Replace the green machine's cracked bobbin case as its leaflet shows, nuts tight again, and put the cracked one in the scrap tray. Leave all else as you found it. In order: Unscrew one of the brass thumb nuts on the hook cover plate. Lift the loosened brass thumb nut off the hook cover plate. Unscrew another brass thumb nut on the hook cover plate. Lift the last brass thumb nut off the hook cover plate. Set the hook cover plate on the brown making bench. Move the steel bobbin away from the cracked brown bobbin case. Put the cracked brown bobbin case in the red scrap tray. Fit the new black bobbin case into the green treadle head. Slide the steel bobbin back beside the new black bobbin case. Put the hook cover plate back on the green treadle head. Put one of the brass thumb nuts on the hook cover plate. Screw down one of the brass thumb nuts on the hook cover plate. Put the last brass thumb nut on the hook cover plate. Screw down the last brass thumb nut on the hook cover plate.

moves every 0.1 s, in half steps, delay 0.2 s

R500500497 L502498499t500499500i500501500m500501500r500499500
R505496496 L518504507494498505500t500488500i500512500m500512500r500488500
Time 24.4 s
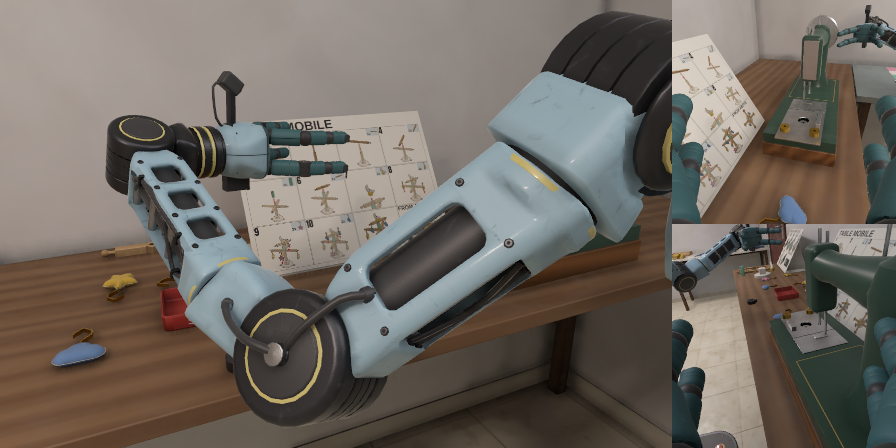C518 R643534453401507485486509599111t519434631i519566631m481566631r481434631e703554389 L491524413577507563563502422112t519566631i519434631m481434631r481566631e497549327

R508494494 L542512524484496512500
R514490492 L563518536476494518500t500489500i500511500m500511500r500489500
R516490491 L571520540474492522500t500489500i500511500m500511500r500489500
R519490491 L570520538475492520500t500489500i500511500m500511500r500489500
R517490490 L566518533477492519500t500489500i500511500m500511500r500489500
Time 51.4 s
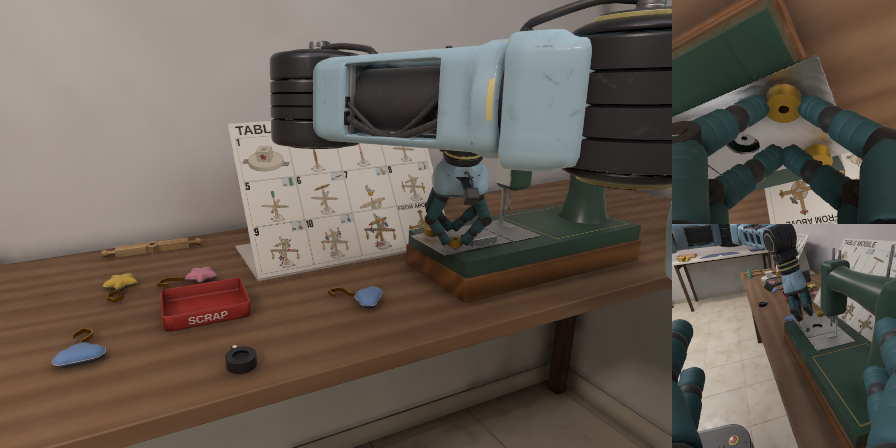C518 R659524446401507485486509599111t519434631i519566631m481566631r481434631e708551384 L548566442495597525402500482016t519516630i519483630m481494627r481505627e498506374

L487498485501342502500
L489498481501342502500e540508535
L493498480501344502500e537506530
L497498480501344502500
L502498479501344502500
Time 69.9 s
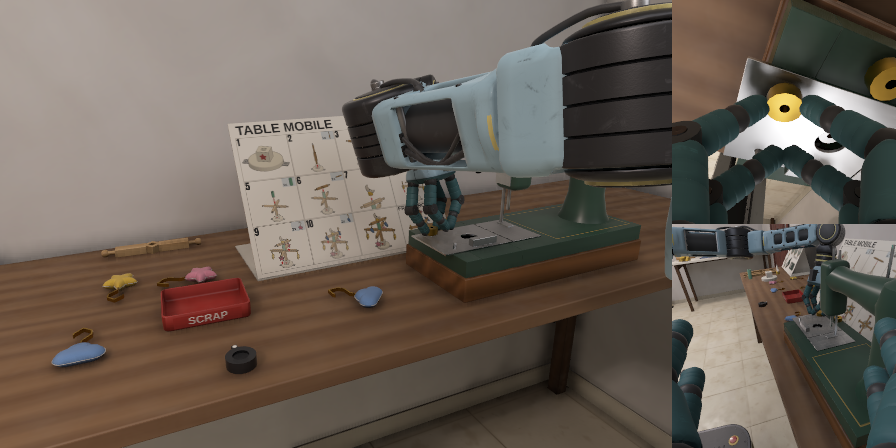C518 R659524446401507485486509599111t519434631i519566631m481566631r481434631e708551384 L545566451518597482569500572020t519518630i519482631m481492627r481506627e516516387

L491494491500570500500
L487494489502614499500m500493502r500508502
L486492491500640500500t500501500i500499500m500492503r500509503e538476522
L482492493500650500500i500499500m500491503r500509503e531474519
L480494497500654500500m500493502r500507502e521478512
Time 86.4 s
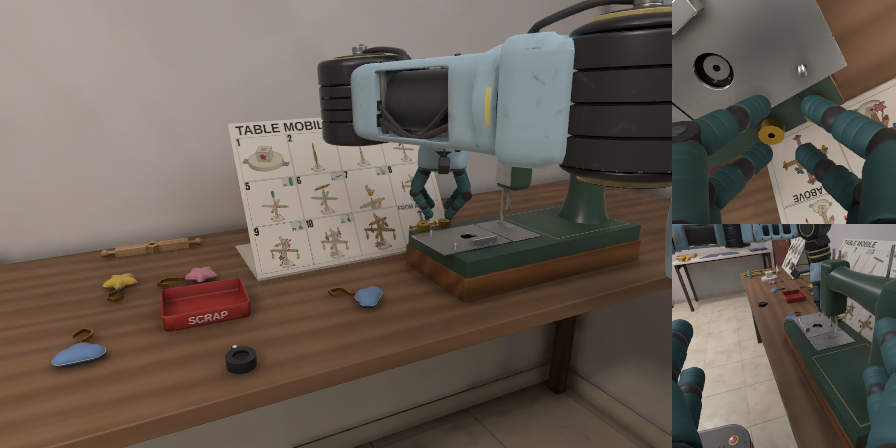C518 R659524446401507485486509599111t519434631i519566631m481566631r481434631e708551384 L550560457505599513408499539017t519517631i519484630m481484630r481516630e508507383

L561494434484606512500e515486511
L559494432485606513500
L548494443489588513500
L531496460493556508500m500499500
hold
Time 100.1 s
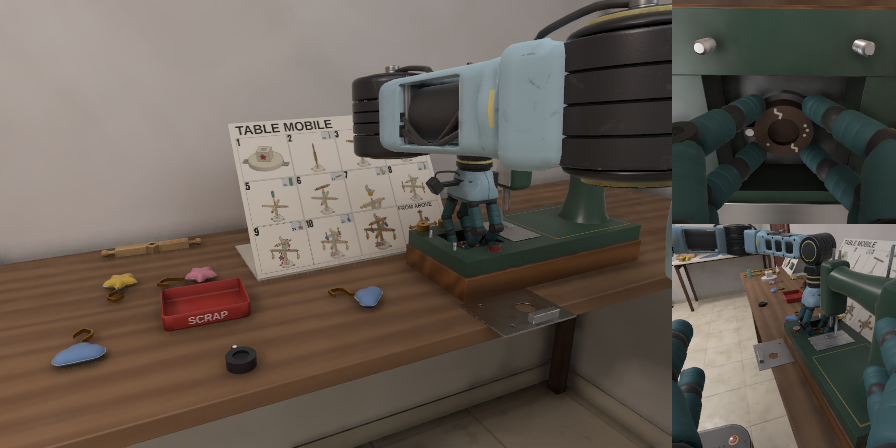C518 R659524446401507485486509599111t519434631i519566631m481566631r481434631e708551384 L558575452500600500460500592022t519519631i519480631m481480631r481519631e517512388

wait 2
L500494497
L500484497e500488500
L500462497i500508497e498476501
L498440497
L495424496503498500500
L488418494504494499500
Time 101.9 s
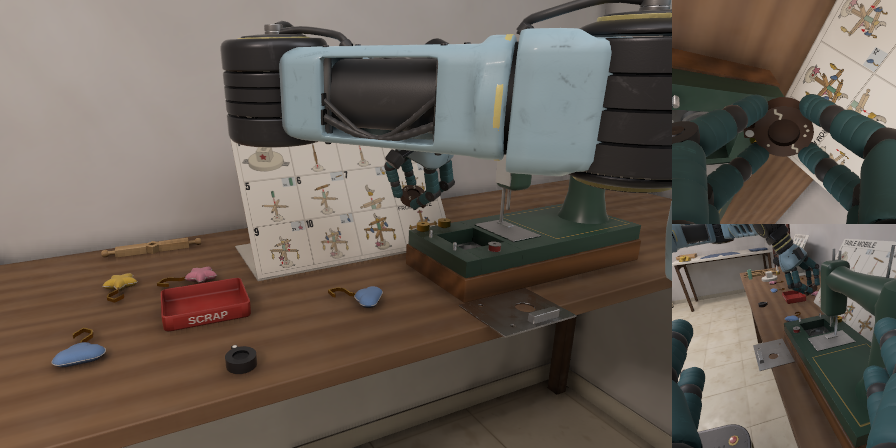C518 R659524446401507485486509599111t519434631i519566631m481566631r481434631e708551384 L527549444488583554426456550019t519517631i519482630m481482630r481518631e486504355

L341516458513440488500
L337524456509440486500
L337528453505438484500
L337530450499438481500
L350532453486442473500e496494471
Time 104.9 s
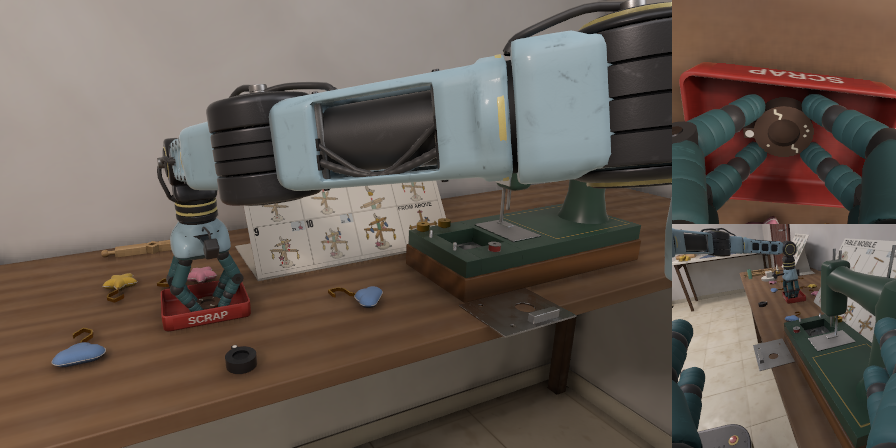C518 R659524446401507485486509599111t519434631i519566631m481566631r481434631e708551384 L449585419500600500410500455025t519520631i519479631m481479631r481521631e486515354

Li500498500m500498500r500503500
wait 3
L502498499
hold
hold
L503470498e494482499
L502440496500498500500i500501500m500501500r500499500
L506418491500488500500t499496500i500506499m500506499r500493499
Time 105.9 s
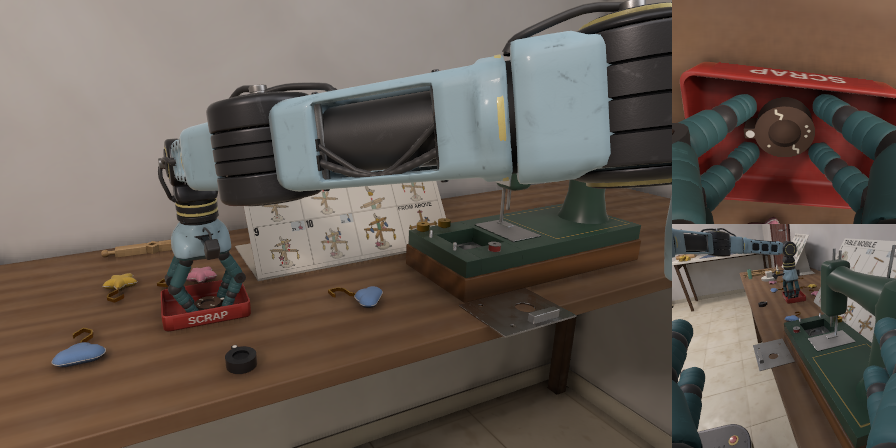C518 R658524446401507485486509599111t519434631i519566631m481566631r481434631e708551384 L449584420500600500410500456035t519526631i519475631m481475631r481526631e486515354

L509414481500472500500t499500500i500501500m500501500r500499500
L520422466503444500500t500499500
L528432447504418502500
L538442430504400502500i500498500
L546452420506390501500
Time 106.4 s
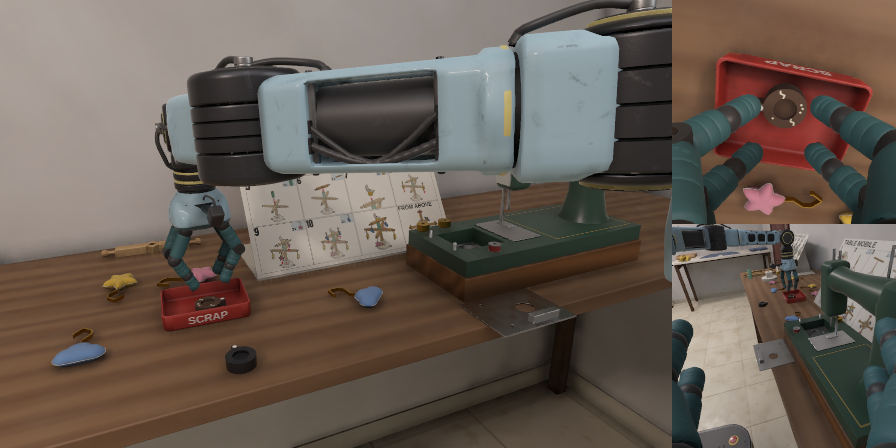C518 R659524446401507485486509599111t519434631i519566631m481566631r481434631e708551384 L451570417499600501420500440031t519525631i519477631m481477631r481524631e482508344

L550468412504386499500
L552486408503386498500
L553508407500386493500
L553526407499386491500
L551542411499384491500
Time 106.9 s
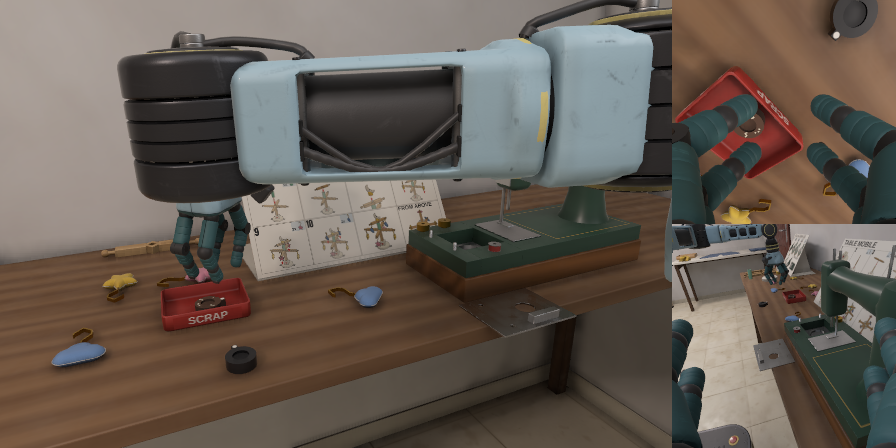C518 R659524446401507485486509599111t519434631i519566631m481566631r481434631e708551384 L460563401496600503483502402033t519524631i519475631m481476631r481524631e480506323

L546552417497390492500
L534542441498420494500
L518524467498454497500
hold
L502502496499494498500
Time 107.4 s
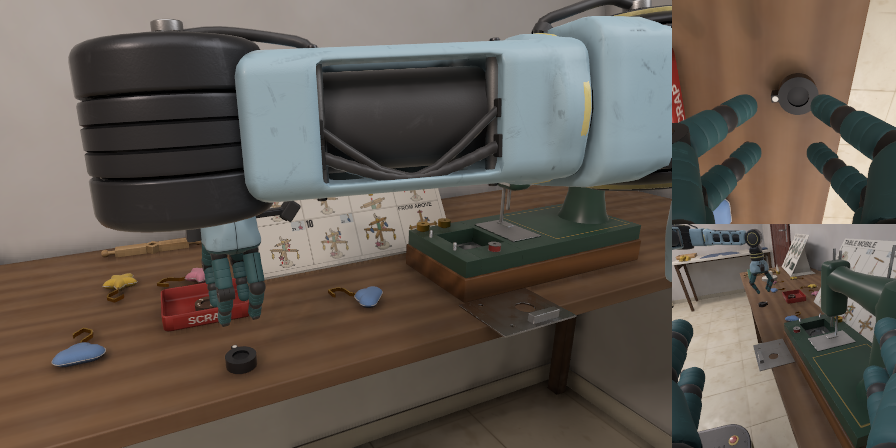C518 R658524446401507485486509599111t519434631i519566631m481566631r481434631e708551384 L469570385499600501550501414033t519524631i519475631m481476631r481524631e482506310

hold
hold
L499526496500502500500
L499550496500504500500
L498566494
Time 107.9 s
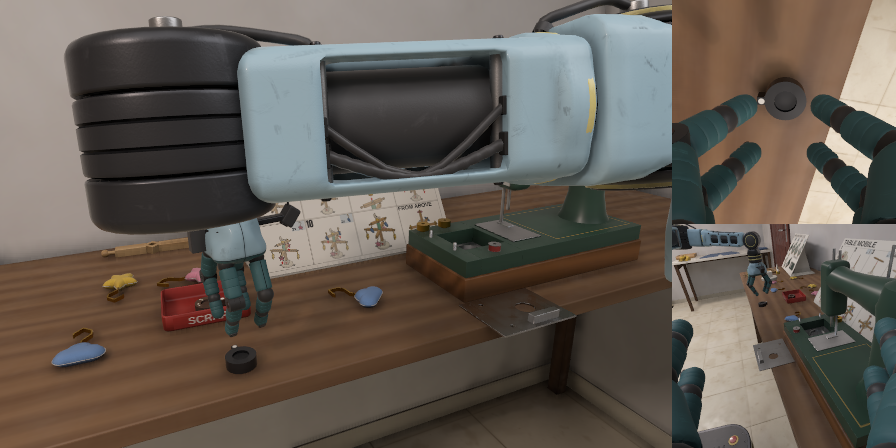C518 R658524446401507485486509599111t519434631i519566631m481566631r481434631e708551384 L469571385500600500554500416033t519524631i519475631m481476631r481524631e482506310

L499564496500504500500
L499554496
L500542497t500494500i500505500m500505500r500495500
L500528497t500490500i500510500
Lt500495500r500495500
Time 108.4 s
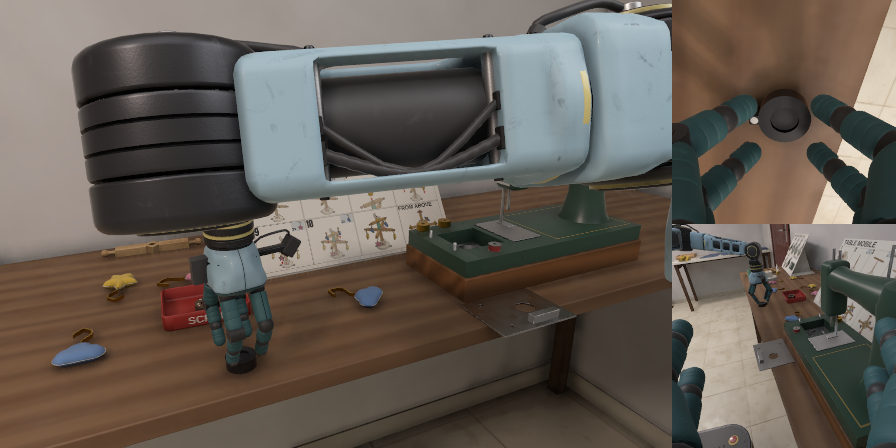C518 R658524446401507485486509599111t519434631i519566631m481566631r481434631e708551384 L469583384500600499553499415033t519524631i519475631m481476631r481524631e482507312

L502506499t500495500i500505500m500505500r500495500
Lt500499500i500501500m500501500r500499500
Lt500495498i500505498m500506498r500494498
Lt500493497i500510496m500511496r500489496
Lt500492497i500511496m500512496r500488496
Lt499495498i500509497m500509497r500490497
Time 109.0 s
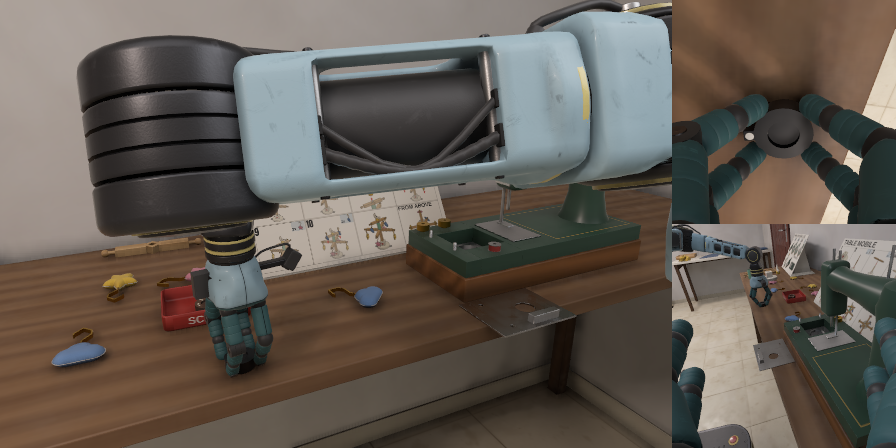C518 R659524446401507485486509599111t519434631i519566631m481566631r481434631e708551384 L469586384500600500552500415016t519516630i519483631m481481631r481519631e482508313

L500490497t499496499i500507498m500508498r500492498
L500472497i500508497m500509497r500491497
L502444499t500497499i500506498m500508498r500492498
L502414499
L513402508501516502500r500492497
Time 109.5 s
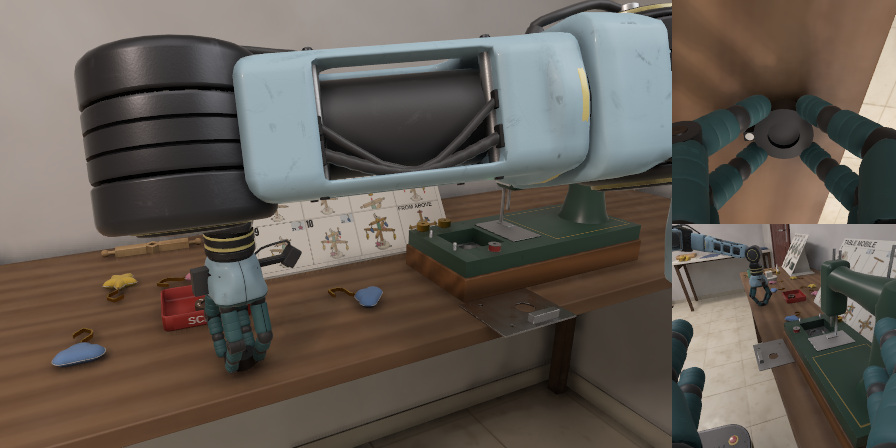C518 R658524446401507485486509599111t519434631i519566631m481566631r481434631e708551384 L469582384500600500552500415015t519515630i519484630m481481631r481519631e482507311

L535404524505542506500t499495499i500507498m500510497r500490497
L557416540508568511500t499495498i500508497m500511496r500489496
L576430551513584521500i500509497
L588442557516594525500r500489496
L596450561517598527500
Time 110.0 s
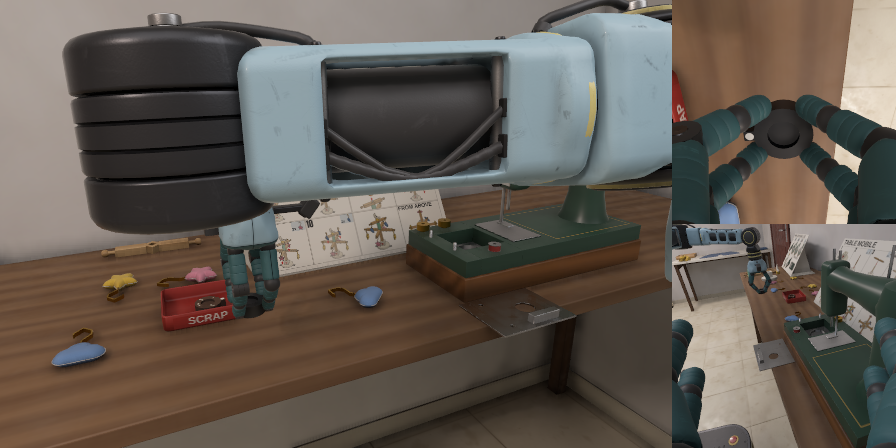C518 R658524446401507485486509599111t519434631i519566631m481566631r481434631e708551384 L476565390495600505525506403014t519515630i519485630m481481631r481519631e482505311

L603456563516600528500e491498536
Re499498498 L608460567512602526500e490496551
L612464572509604526500e489496570
L616468574505606524500e492498585
L619472574502608523500e495498598
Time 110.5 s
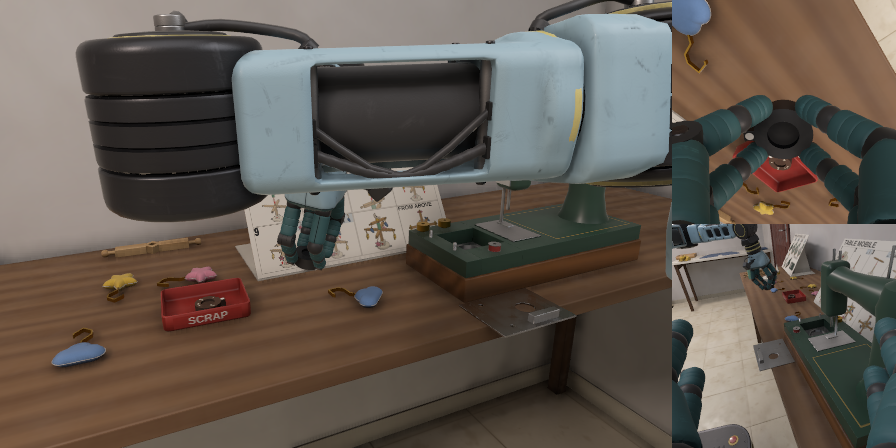C518 R658524446401507485486509599111t519434631i519566631m481566631r481434631e708551384 L498555405485596523449513415013t519515630i519485630m481481631r481519631e481505319

L619474574503608525500e500496602
L619478574504606526500e509496600
L616482571511602529500e513494597
L615490572512600531500
L612494572514600532500
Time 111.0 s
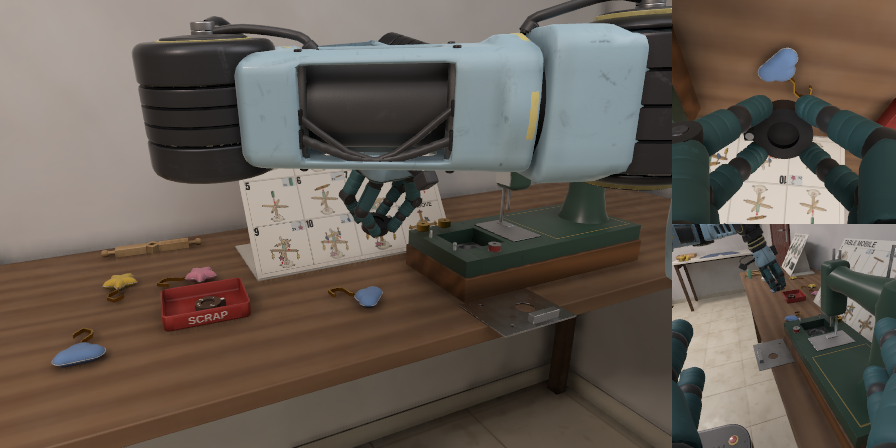C518 R659524446401507485486509599111t519434631i519566631m481566631r481434631e708551384 L522551420489593535404499472013t519515630i519485630m481481631r481519631e481504338

L609502574507600530500
L603510576493596528500
L591516575478592524500
L581522570464584519500
L571528567455578516500
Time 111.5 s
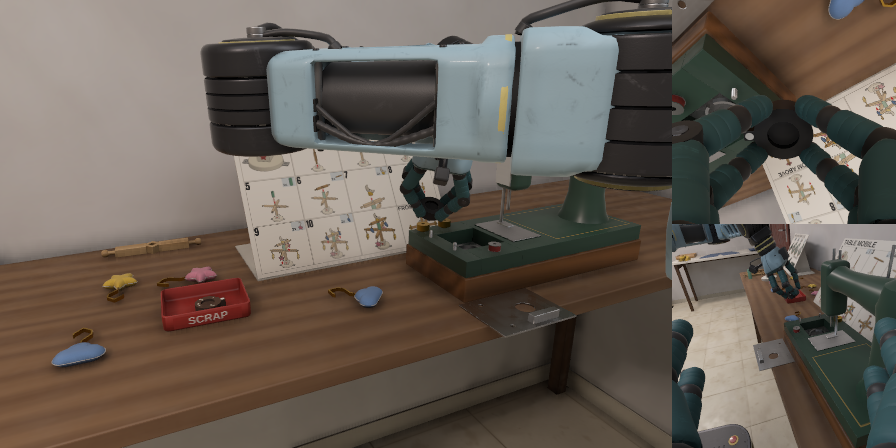C518 R659524446401507485486509599111t519434631i519566631m481566631r481434631e708551384 L541552434496592539407482532013t519515630i519485630m481481631r481519631e488504360

L564534565451574511500
L561540564453578510500
L560548565458586506500e619512599
L549546554468576504500e605510577
L532530534481550501500e570506545
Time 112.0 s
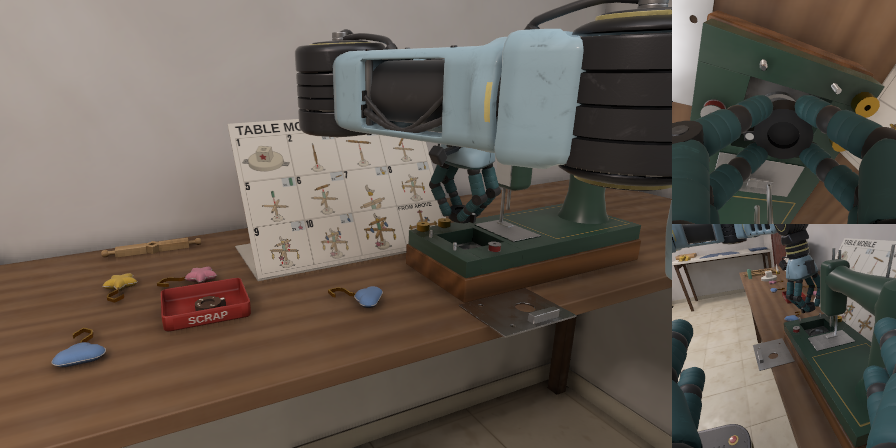C518 R659524446401507485486509599111t519434631i519566631m481566631r481434631e708551384 L554559448500600508441493580013t519514630i519485630m481481631r481519631e508504382

Le537504520
hold
Lt500498500i500503499m500508497r500493498
hold
L499504498
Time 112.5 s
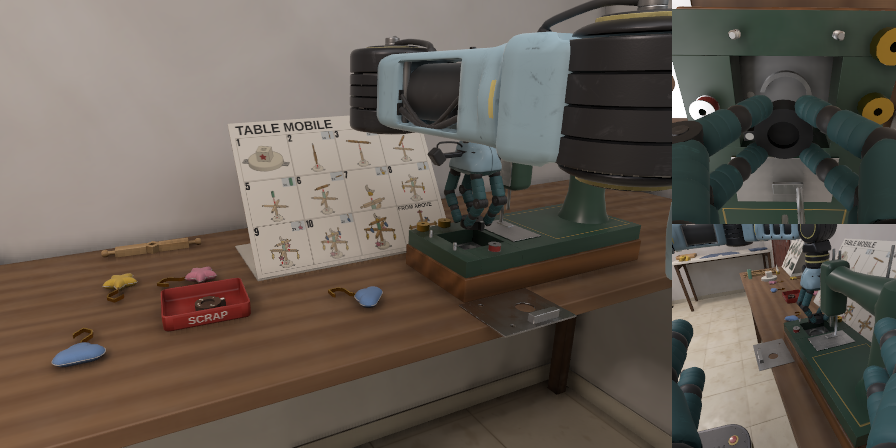C518 R659524446401507485486509599111t519434631i519566631m481566631r481434631e708551384 L559563452500600499460501592013t519515630i519485630m481481631r481519631e516505388

L497518500499506498500r500492497
L494534499495510496500
L493546498495510496500
L495548496
L496540498
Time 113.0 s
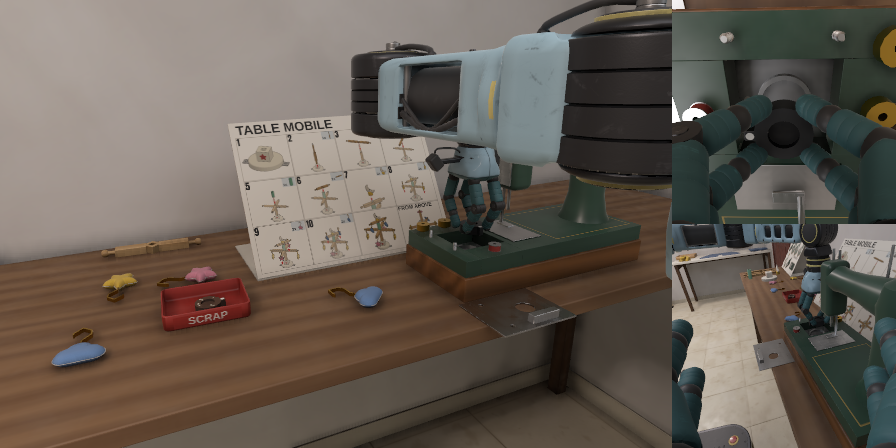C518 R659524446401507485486509599111t519434631i519566631m481566631r481434631e708551384 L558567452501600498463503593014t519515630i519485630m481481631r481519631e517508388

L498532497
L499524498
L499520498
hold
hold
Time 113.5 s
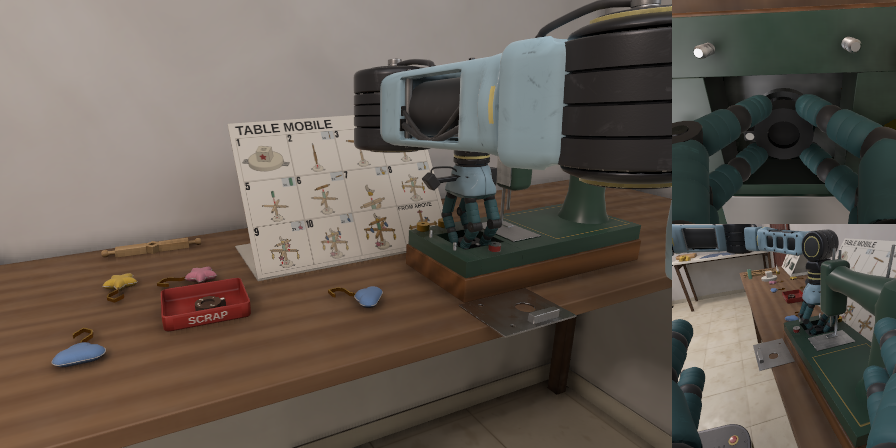C518 R659524446401507485486509599111t519434631i519566631m481566631r481434631e708551384 L558574452502600497464503593014t519515630i519484630m481481631r481519630e518511388

Lt499497499i500506499m500510497r500491498
Li500505499r500492498
Lt499497499i500506498r500491498
L500502497t499496498i500507497m500512496r500489496
L499498498i500508497
hold
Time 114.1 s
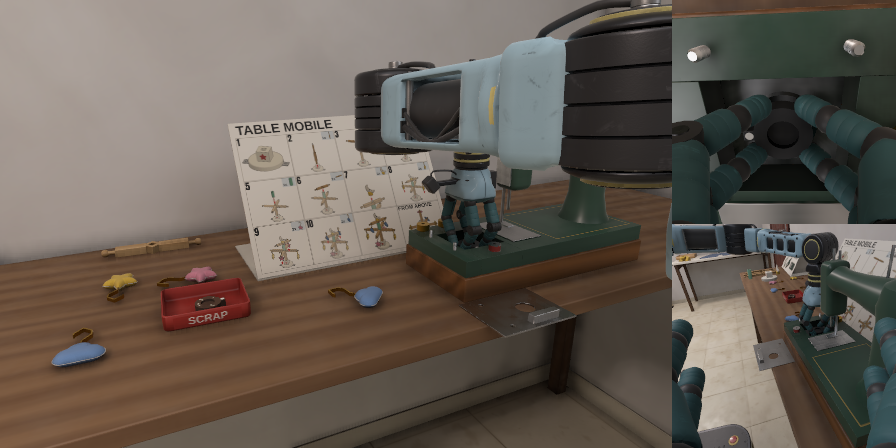C518 R659524446401507485486509599111t519434631i519566631m481566631r481434631e708551384 L558574452501600497464503593013t519514630i519485630m481481630r481519631e518511388

L499498498r500489497
hold
Lt500498500i500504499m500507498r500494499
L500500497t500499500i500501500m500501500r500499500
L500502497t500502500i500498500m500498500r500502500
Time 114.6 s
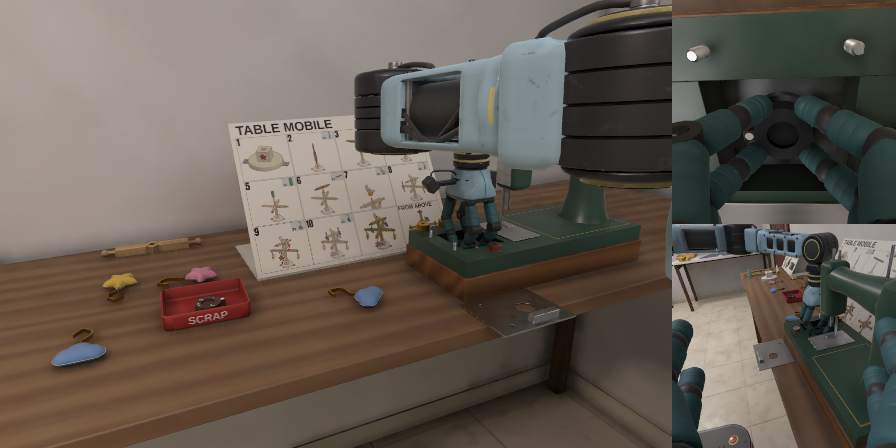C518 R659524446401507485486509599111t519434631i519566631m481566631r481434631e708551384 L558574452502600497464503593013t519514630i519485630m481481630r481519631e518511388

Lt500504500i500496500m500496500r500503500
Lt500505500i500496500m500496500r500504500
hold
Li500498500m500499500
Lm500501500r500499500
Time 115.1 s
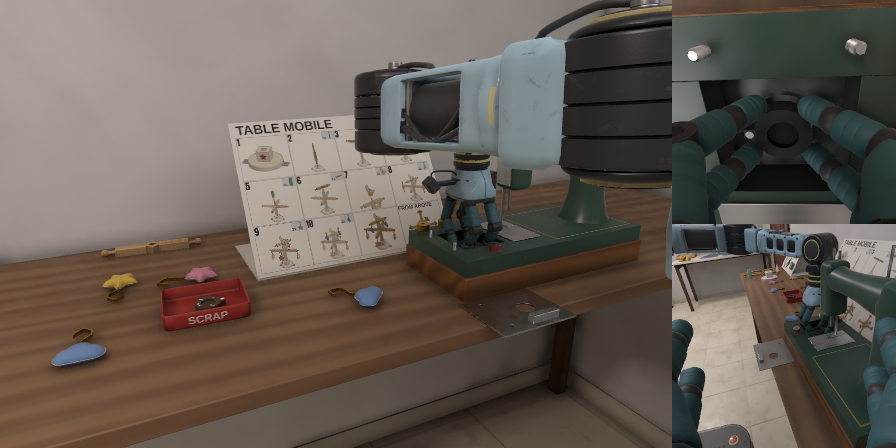C518 R659524446401507485486509599111t519434631i519566631m481566631r481434631e708551384 L558575452502600497464503593021t519518630i519481631m481476631r481523631e518511388

Lr500499499
hold
Lt500502500i500498500
Lt500503501i500497500r500501500
Lt499503501m500499500
Lt499503501
hold
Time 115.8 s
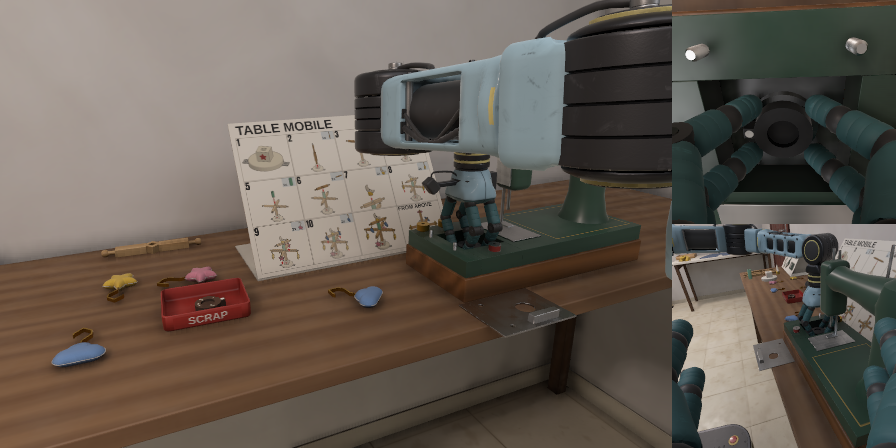C518 R659524446401507485486509599111t519434631i519566631m481566631r481434631e708551384 L558575452502600497464503593028t519522631i519477631m481477631r481523630e518511388

hold
Lt500503500
L496500498
hold
Lt500503501
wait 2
L497472500t501503501
L498444497t500497500i500504500m500504500r500496500
L502428493502492496500t500495500
L508432484504480492500m500504501r500496501
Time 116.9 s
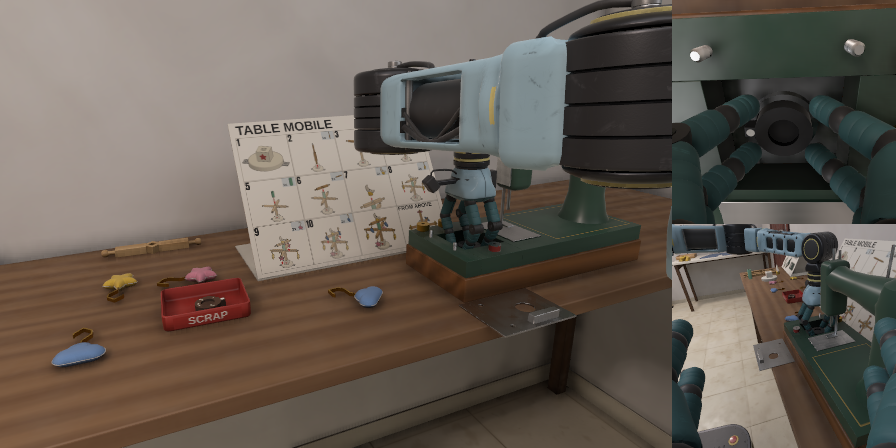C518 R659524446401507485486509599111t519434631i519566631m481566631r481434631e708551384 L558571452502600497464503593031t519524631i519477631m481477631r481523630e517510388

L517448475509460486500t500495500i500504501m500504501r500496501
L522468466515444479500t500495500i500504500m500505500r500496500
L525480460521432475500i500504500m500505500r500496500e434500454
L527488456524426472500t500497499i500504499m500505498r500495499e432502448
L529490452528424474500t500494498i500509497m500510497r500490497e441506449
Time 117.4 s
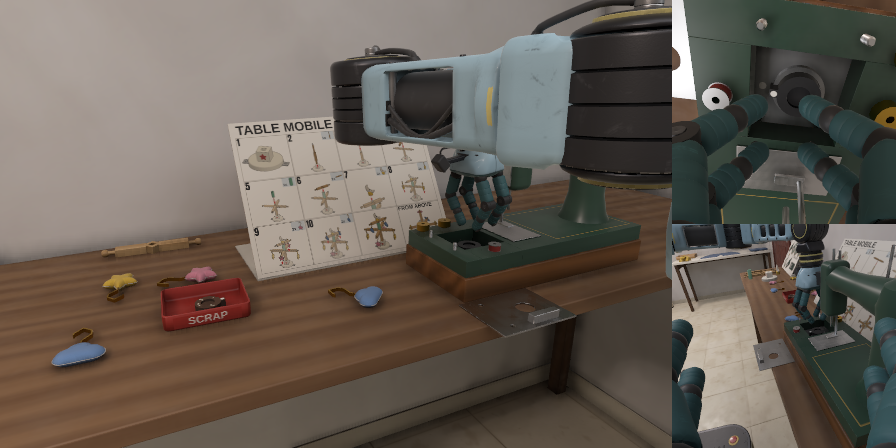C518 R659524446401507485486509599111t519434631i519566631m481566631r481434631e708551384 L561562448510599507441500581016t518516631i519483631m481483631r481517631e509508383

L531490450528428477500t500499500i500501500m500501500r500499500e447506452
L523492461521448482500t500501501e465506466
Le480508480
hold
hold
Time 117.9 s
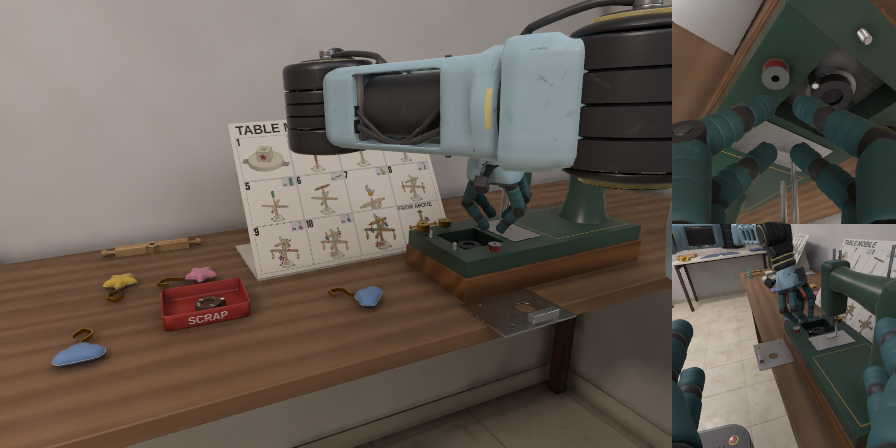C518 R659524446401507485486509599111t519434631i519566631m481566631r481434631e708551384 L566560441516594530413499549012t518514631i519486630m481487631r481513631e499508375

hold
hold
L499508496
L499518496
L499524498
L499522498
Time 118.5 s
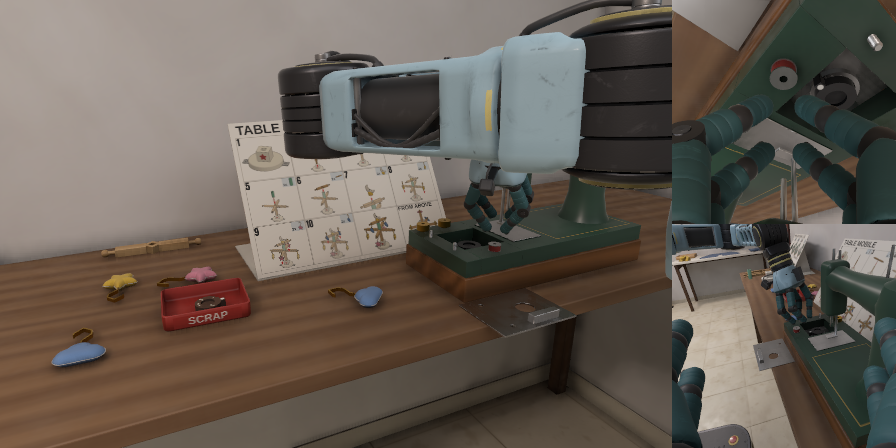C518 R659524446401507485486509599111t519434631i519566631m481566631r481434631e708551384 L567561440517594530412500547013t518514631i519485631m481486631r481514631e499509374

L499516498
L499512498t500495500i500504500m500505500r500496500
L499508498
L499506498t500494500i500504500m500505500r500496500
Lt500494500i500504500m500505500r500496500
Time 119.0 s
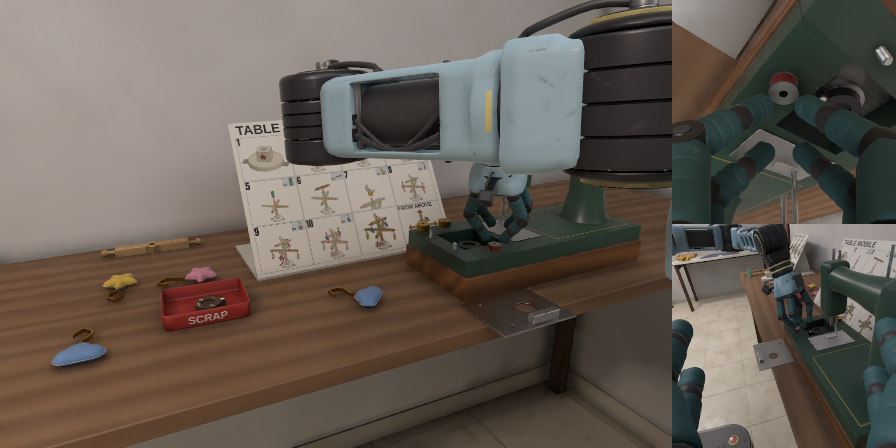C518 R659524446401507485486509599111t519434631i519566631m481566631r481434631e708551384 L567565440517594530412500548009t518512631i519487631m481488631r481513631e499511374

Lt500494500i500504500m500505500r500496500
Li500499500m500505500r500496500
Lt500499499r500496500
Lt500496498i500505498m500503498r500497499
Lt500493497i500512496m500509496r500491496
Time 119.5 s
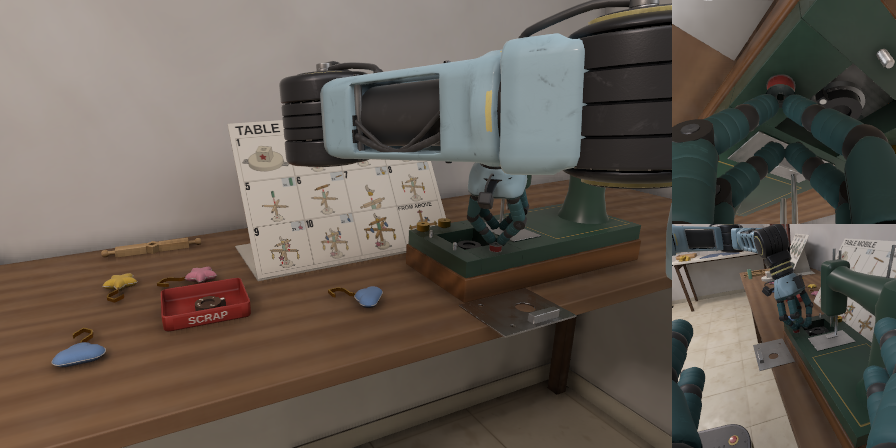C518 R659524446401507485486509599111t519434631i519566631m481566631r481434631e708551384 L566565441517594530412500548002t518506631i519488631m481494632r481508631e499511374

Lt500489495i500518493m500515492r500486493
Lt500488494i500519492m500516492r500485492
L498496497m500515492
L498488497
L493482510
L485480533t500492496i500514494m500510495r500491495
L474486559t500495498i500510496m500506497r500495498
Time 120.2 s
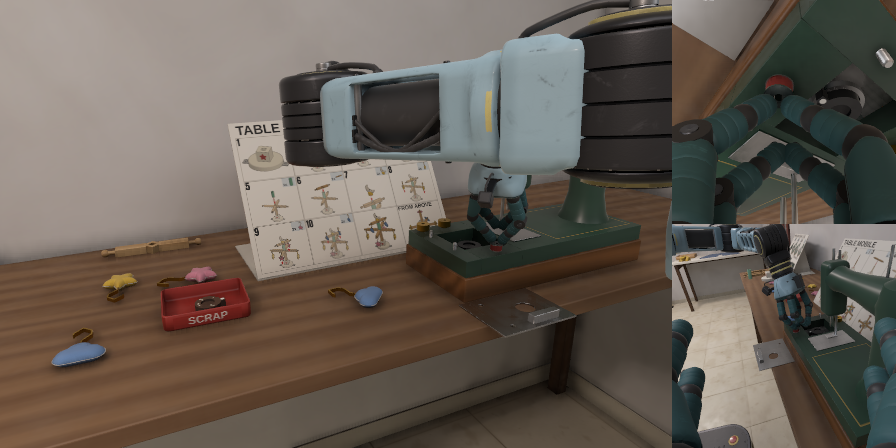C518 R659524446401507485486509599111t519434631i519566631m481566631r481434631e708551384 L566564441517594530412500548001t518505631i519488632m481495631r481506630e499511374

L467492576
L467502574t500494498i500511496r500493497
L474514553501500502500t500493497i500513495m500508496r500491496
L484520532t500492496i500514494m500510495r500490495
Lt500490495i500516493m500512494r500488494
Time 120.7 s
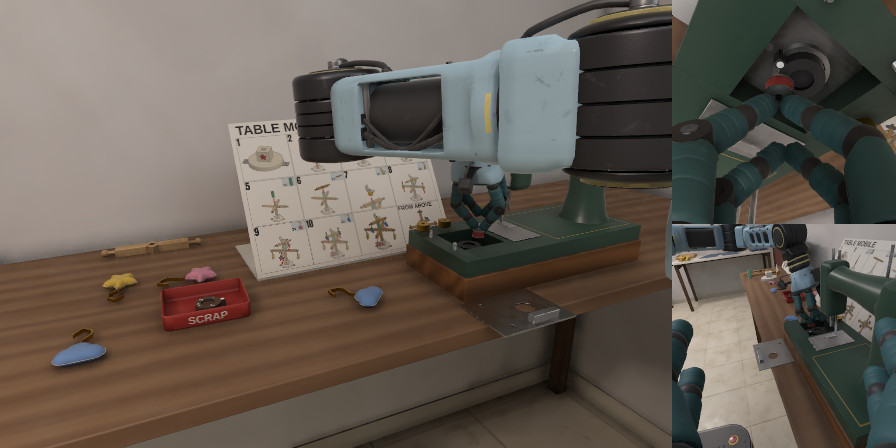C518 R659524446401507485486509599111t519434631i519566631m481566631r481434631e708551384 L561563454517594529412501548001t518506632i519488632m481495631r481507631e503511378

L495508504t500491496i500514494m500510495r500490495
Lt500494497i500510496m500506497r500494497
hold
hold
L497510500498500501500e508498507
